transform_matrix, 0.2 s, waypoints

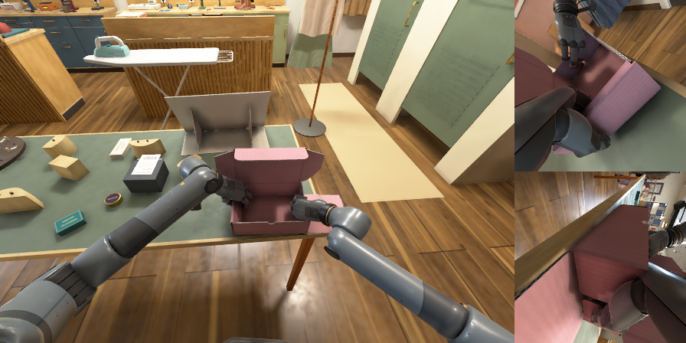R 561 -128 32, 84 -1 -54, -2 100 -5, 0, tips 14 34 124, 24 47 123, 6 47 121, -14 43 56. L 552 107 25, 24 9 -97, -9 99 7, 26, tips 17 -38 124, 27 -81 125, 6 -80 125, -15 -76 121. Base. Head 3 46. Camera 129 4 626, 70 3 -71, 5 -100 0
right matrix: -0.541 -0.018 0.841 0.561 -0.055 0.998 -0.015 -0.128 -0.839 -0.054 -0.541 0.032; gripper: 0.000; thumb: 0.014 0.034 0.124; index: 0.024 0.047 0.123; middle: 0.006 0.047 0.121; ring: -0.014 0.043 0.056
left matrix: -0.966 -0.091 0.242 0.552 -0.071 0.993 0.091 0.107 -0.249 0.071 -0.966 0.025; gripper: 0.026; thumb: 0.017 -0.038 0.124; index: 0.027 -0.081 0.125; middle: 0.006 -0.080 0.125; ring: -0.015 -0.076 0.121
base: 0.000 0.000 0.000
head: 0.050 0.798

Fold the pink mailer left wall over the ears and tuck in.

right matrix: -0.533 -0.018 0.846 0.562 -0.055 0.998 -0.013 -0.129 -0.844 -0.054 -0.533 0.027; thumb: 0.021 0.064 0.111; index: 0.023 0.035 0.117; middle: 0.006 0.037 0.115; ring: -0.013 0.043 0.056
left matrix: -0.959 -0.094 0.266 0.552 -0.071 0.993 0.096 0.108 -0.273 0.073 -0.959 0.025; gripper: 0.000; thumb: 0.020 -0.064 0.111; index: 0.025 -0.065 0.122; middle: 0.006 -0.071 0.123; ring: -0.015 -0.071 0.120
